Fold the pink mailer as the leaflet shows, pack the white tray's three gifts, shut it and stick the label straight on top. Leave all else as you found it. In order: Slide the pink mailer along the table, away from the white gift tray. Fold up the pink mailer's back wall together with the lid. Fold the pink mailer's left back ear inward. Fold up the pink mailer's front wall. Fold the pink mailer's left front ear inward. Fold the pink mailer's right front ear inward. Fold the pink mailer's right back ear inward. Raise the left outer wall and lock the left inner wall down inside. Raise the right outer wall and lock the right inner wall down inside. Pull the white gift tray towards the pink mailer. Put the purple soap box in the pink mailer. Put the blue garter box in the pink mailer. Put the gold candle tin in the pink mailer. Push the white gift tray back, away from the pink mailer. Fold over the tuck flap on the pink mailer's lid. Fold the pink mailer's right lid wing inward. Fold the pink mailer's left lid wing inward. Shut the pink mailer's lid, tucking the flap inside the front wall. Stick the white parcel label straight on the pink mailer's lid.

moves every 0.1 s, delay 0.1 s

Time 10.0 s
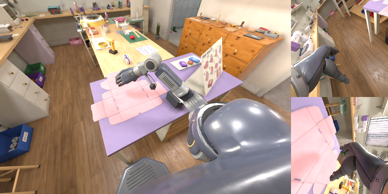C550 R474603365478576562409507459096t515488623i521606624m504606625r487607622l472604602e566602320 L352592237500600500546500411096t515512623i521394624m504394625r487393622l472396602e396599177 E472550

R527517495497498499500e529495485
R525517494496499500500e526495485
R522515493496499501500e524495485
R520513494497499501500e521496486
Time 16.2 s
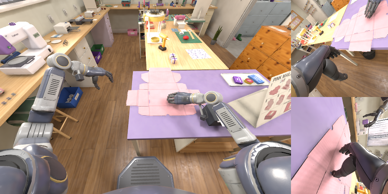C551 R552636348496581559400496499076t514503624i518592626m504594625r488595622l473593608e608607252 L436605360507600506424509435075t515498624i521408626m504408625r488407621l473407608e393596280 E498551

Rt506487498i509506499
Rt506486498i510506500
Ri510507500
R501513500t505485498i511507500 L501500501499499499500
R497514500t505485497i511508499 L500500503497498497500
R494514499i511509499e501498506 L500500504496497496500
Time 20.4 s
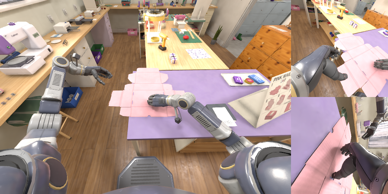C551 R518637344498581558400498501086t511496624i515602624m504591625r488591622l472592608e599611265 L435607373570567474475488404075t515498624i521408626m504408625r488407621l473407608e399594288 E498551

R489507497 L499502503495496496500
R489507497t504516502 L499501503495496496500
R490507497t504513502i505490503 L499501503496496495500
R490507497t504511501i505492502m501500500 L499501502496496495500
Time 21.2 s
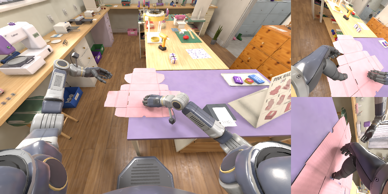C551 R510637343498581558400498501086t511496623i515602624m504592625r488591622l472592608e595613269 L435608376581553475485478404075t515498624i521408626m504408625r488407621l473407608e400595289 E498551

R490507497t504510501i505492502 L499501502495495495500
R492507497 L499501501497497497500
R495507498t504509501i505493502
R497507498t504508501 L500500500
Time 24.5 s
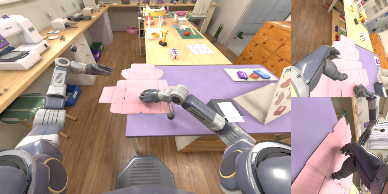C551 R506624343498581558400498500086t511495623i514602623m504592625r488591622l472592608e594608278 L439600385596523487499454411075t515498624i521408626m504408625r488407621l473407608e402593292 E498551

R497513498 L505511511492492492500
R496513498 L505516510493493493500
R496514498497499495500 L505520509494494494500
Rm501500500 L504525508496496496500
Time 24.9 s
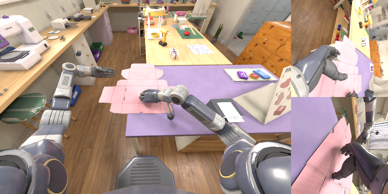C551 R506624343498581558400498499087t511495623i513601623m503592625r488591622l472592608e594608279 L442606391600510497503443418075t515498624i521408626m504408625r488407621l473407608e406596293 E498551

Rt504510501 L503531506498498498500
L503533504499500499500
L503533504
L505530504
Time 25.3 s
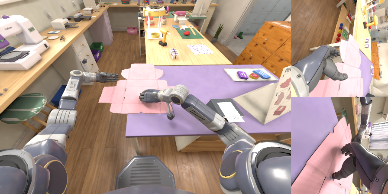C551 R506624343498581558400498499087t511495623i513601623m503592625r488591622l472592608e594608279 L444618393600507498503441419075t515498624i521408626m504408625r488407621l473407608e410597295 E498551

L508525504
L514514506
L519504508
L522500508
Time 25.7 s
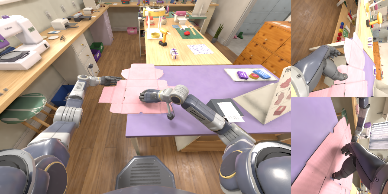C551 R506624343498581558400498499087t511495623i513601623m503592625r488591622l472592608e594608279 L449627395600507498503441419075t515498624i521408626m504408625r488407621l473407608e415597298 E498551

L522500507
L513500504
hold
hold
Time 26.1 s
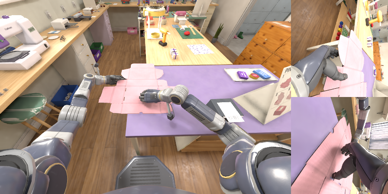C551 R506624343498581558400498500087t511495623i513602623m503592625r488591622l472592608e594608279 L456626397600508498503441419075t515498624i521408626m504408625r488407621l473407608e419598300 E498551

L499501500
L500499499
L502488497501500499500e492505493
L504476493503501498500e488508488
L507472490504503498500i500501500
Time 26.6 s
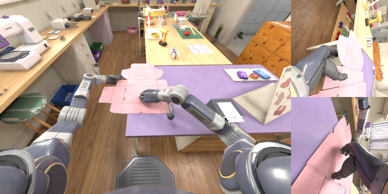C551 R506624343498581558400498500087t511495623i513602623m503592625r488591622l472592608e594608279 L457624397600507499503442419075t515498624i521408626m504408625r488407621l473407608e417599298 E498551

L508472489504504499500
L509475486504507500500
L511477482505511500500t500502500i501503500m500498500r500499500l500498499
L510480480507513500500
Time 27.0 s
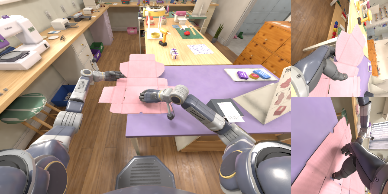C551 R506624343498581558400498499087t511495623i513601623m503592625r488591622l472592608e594608278 L461611390599507491496447415077t515498624i520404625m504408625r488407621l473407608e413601294 E498551

L509483479508514501500t500504500i501502501m500496500r500496500l500496498
L506487478509515501500
L503491478509516501500t500503500i501502501m500497500r500497500l500499500
L500495480511515501500t500503500i500501501m500497500r500497500l500499500
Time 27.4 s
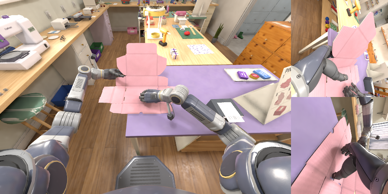C551 R506624343498581558400498499087t511495623i513601623m503592625r488591622l472592608e594608278 L464605382596510474481456412084t515502624i521402625m504404625r488404622l473403606e413601294 E498551

L499499481512513501500t500504500i500500501m500496500r500496500l500497499
L497502482513512502500t500504500i500500501m500495500r500496500l500496498
L496503483514512503500t500503500i500501501m500496500r500496500
L495504486514512503500t500502500i499502501m500497500r500497500l499497499
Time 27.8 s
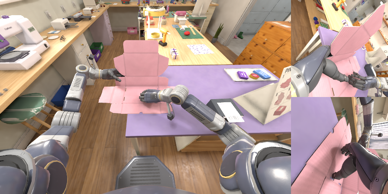C551 R506624343498581558400498499087t511495623i513602623m503592625r488591622l472592608e594608279 L463604373589519458464472411095t515507624i522397625m504398625r488400622l473401605e412600294 E498551

L494505489513511504500t500502500i499503501m500498500r500497500l500498499
L494506491512511505500l500498499
L494506493512511506500t500502499i498504501m500499500r500498500l500497499e496489504
L494506494512510506500m500501500
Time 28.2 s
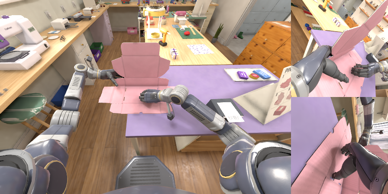C551 R506624343498581558400498499087t511495623i513602623m503592625r488591622l472592608e594608279 L461606368580533450451488414096t515509624i522394624m504394625r488396622l472398604e412599295 E498551

L494506494512510506500t500502499i498505501m500500501r500498500
L494506495512511506500i499507502
L494507496512511507500i499508502
L495507496512511507500i499509502m500500499l500498499
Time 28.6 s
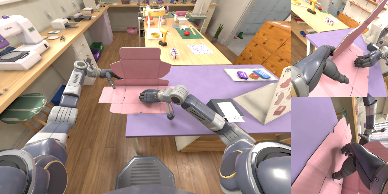C551 R506625343498581558400498499087t511495623i513602623m503592625r488591622l472592608e594608279 L458608365567552446437500422096t515511623i521394624m504394626r487394622l472398603e411594298 E498551

L495507496512511507500i499510502m500500499
L495506497513511507500i499510503
L495506497513511507500i499509502
L496506498512511507500i499510502
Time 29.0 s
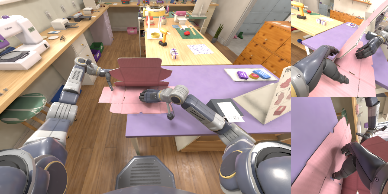C551 R506625343498581558400498499087t511495623i513602623m503592625r488591622l472592608e594608279 L457610364554566448426506433096t515512623i521398625m504394625r487393622l472396602e411591300 E498551

L497506498512510506500i499509502
L497505498512510506500i500509502
L497505499512511507500i500508502
L498505499513511507500i500505501
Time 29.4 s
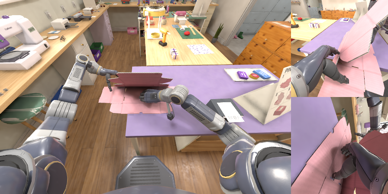C551 R506625343498581558400498499087t511495623i513602623m503592625r488591622l472592608e594608279 L455613363537582456415511449096t515511623i520404627m504394625r487393622l472396602e411589301 E498551

L498505499513511507500
L497505499513511506500i500503500
L498505499512510506500t500501500i500502500
L498504499507506504500
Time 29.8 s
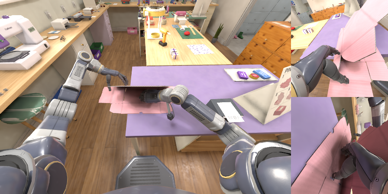C551 R506625343498581558400498499087t511495623i513602623m503592625r488591622l472592608e594608279 L454615364524591467407511464096t515511623i520405627m504394625r487393622l472396602e411589301 E498551

Li500504501
hold
hold
hold
Li501504501
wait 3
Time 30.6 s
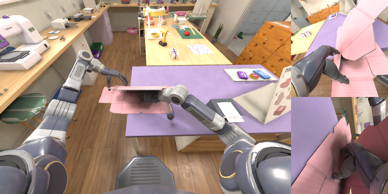C551 R506625343498581558400498499087t511495623i513602623m503592625r488591622l472592608e594608279 L454615364519594472405510470096t515513623i521403626m504394625r487393622l472396602e410589300 E498551

hold
hold
hold
Li501503500
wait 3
L499503499i500504501e498497500
R497514498 L499504499i500505501e498496499
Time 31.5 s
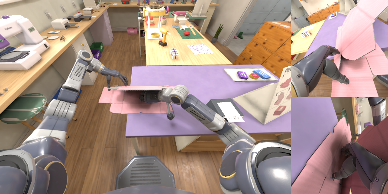C551 R506625343498581558400498499087t511495623i513602623m503592625r488591622l472592608e594608279 L454615364519594472405510470096t515513623i521402626m504394625r487393622l472396602e410589300 E498551

Re496495500 Le501495499
R497515498e496492498 Li500506501e502493499
Re496490497 Le502490498
Re495489497 Le503489498
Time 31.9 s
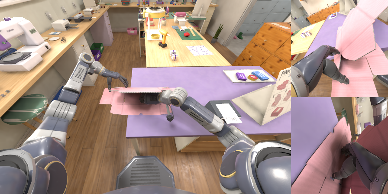C551 R506629343498581558400498499086t510496623i513602623m503592625r488591622l472592608e594611277 L454620364519594472405511470096t515513623i521403626m504394625r487393622l472396602e410591300 E498551

Re495488496 Le503488498
R497514499e495488497 Le503488498
Re495488498 L499503499e503489499
Re496490500 Le503491499
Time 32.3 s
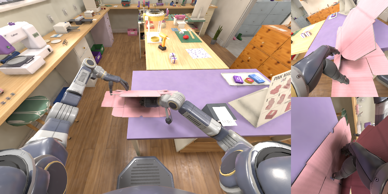C551 R506637343498581558400498499087t510495623i513602623m503592625r488591622l472592608e593614273 L454628364519594472405510470096t515513623i520403626m504394625r487393622l472396602e411594299 E498551

R497514498
R497513498e496496503 Le502496500
Re497497504
hold
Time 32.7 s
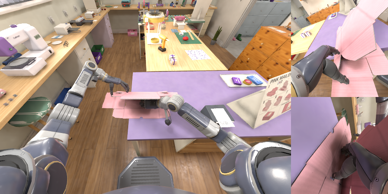C551 R506641343498581558400498499087t511495623i513602623m503592625r488591622l472592608e592614271 L454631364519594472405510470096t515513623i520403626m504394625r487393622l472396602e412595298 E498551

hold
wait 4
R497517498497499495500 L498503500
R496519499497499494500 L498504499498500501500
R496520499
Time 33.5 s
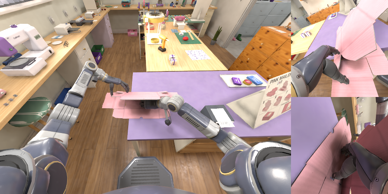C551 R506641343498581558400498499087t510495623i513602623m503592625r488591622l472592608e592614271 L454631364519594472405510470096t515513623i521403626m504394625r487393622l472396602e412594299 E498551

L498504500
Rt505511502i509493503 Li502506501
hold
Li501506502
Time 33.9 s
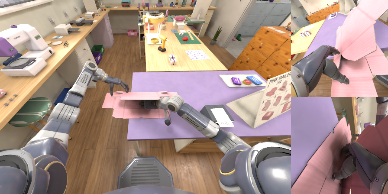C551 R505641343498581558400498499087t510495623i512601623m502592625r488591622l472592608e592614272 L453631364519594471405510470096t515513623i520403626m504394625r487393622l472396602e412594299 E498551

R497519499496500493500t506514502i509493503m502500500 Li501506502
Rt506518502i508491503m502499500
Rt506519502
Rt506520502i508490502m502498500
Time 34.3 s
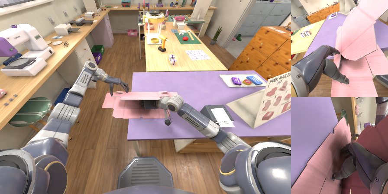C551 R505641343498581558400498499086t509494623i512600624m502591625r488591622l472592608e592614272 L453631364519594471405510470096t515513623i521403627m504394625r487393622l472396602e412594299 E498551

R497519500 Li501505501
hold
Rt506519502m502499500 Li501504500
Rt506518502i509491503
Rt506517502i509492503m502499500 Li500503500
Rt506516502 Li500506501
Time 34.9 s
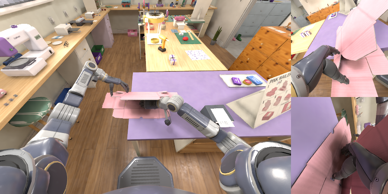C551 R505641343498581558400498499087t509494623i512600623m502591625r488591622l472592608e592614272 L453631364519594471405510470096t515513623i521402626m504394625r487393622l472396602e412594299 E498551

Li500507502
Rt506517502 Li500508502
Li500507502
Li501506501
Li501505501
hold
Li501504501
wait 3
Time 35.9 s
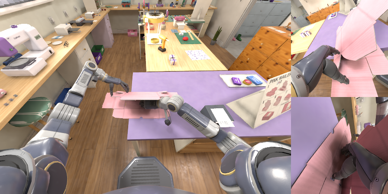C551 R505641343498581558400498499087t509494623i512600624m502591625r488591622l472592608e592614272 L453631364519594471405510470096t515513623i521402626m504394625r487393622l472396602e412594299 E498551

Li500504500
Li500503500
hold
Li501505501
Li501506502
Li501507502
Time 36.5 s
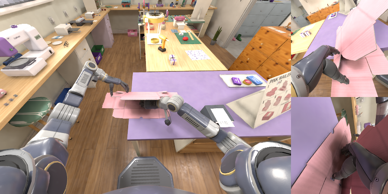C551 R505641343498581558400498499087t509494623i512600624m502591625r488591622l472592608e592614272 L453631364519594471405510470096t515513623i521402626m504394625r487393622l472396602e412594299 E498551

Li501505501
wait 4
Li500505501
hold
hold
L499502500494495498500
L499501501488491495500
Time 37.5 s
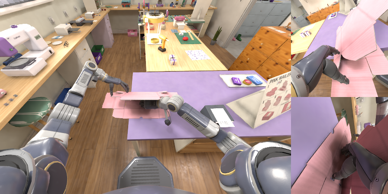C551 R505641343498581558400498499087t509494623i512600624m502591625r488591622l472592608e592614272 L453631364519594471405510469096t515513623i521403626m504394625r487393622l472396602e412594299 E498551

L499500501486489493500i501505501
L500498502486489493500
L500497502486489494500
L500497502486489494500
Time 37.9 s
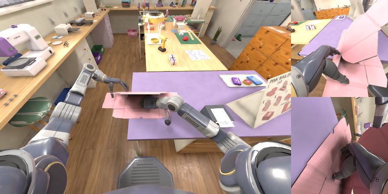C551 R505641343498581558400498499087t509494623i512600624m502591625r488591622l472592608e592614272 L454630364536582455414510449096t515513623i521407627m504394625r487393622l472396602e414593300 E498551

L500498502487489493500
L500498502487489493500i500501500
L501497502487489494500i499500500
L501497503487489493500t500499501i500499500
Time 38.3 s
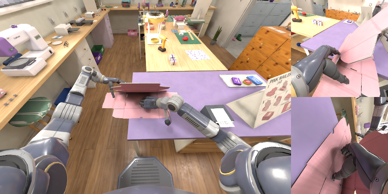C551 R505641343498581558400498499087t509494623i512600624m502591625r488591622l472592608e592614272 L456628364550570448424507436096t515513623i521407627m504394625r487393622l472396602e414594300 E498551

L502497504487489493500i500498500
L502498504486489493500i501500500m500501500r500501500
L502497504487490493500
L502498505487490494500t500496501i500499500r500503500l500502501
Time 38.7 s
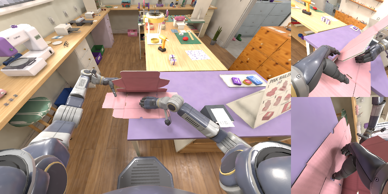C551 R505641343498581558400498499087t509494623i512600624m502591625r488591622l472592608e592614272 L458625365565552445436499423096t515511623i521405627m504394625r487394622l472396602e415596299 E498551

L503497506487490494500t500499500i500494499m500502500r500501500l500501501
L503497506488489494500t500498501i500494499m500503501r500502500l500501501
L503498507488490494500i500495498m500502500e498507493
L502499507489491495500t500497501i500500499m500503500r500503500l500502501
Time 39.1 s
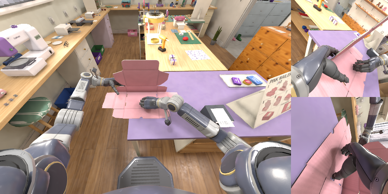C551 R505641343498581558400498499087t509494623i512600624m502591625r488591622l472592608e592614272 L460623368579534449450488414096t515509624i521399626m504397625r488397622l472398603e415600296 E498551

L501501508490492496500t500493501i500501500m500501500
L501501508491493497500t500488502i500505501m500502500
L501501508492493497500t500501500i500501500
L501502509492493498500t500502499i500502500m500504500r500503500
